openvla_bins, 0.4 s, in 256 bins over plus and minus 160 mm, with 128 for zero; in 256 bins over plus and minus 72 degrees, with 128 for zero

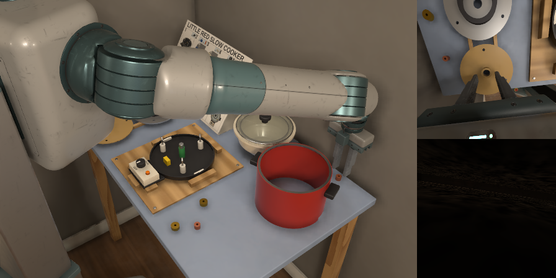R 422 92 1301, 2 77 64, 57 51 -64, 33. L -379 -80 1508, 2 77 64, 59 51 -63, 50. Base. Camera 961, -2 -77 -64

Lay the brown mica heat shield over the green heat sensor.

128 128 128 128 128 128 66 131 145 143 128 128 128 100 128 128 128
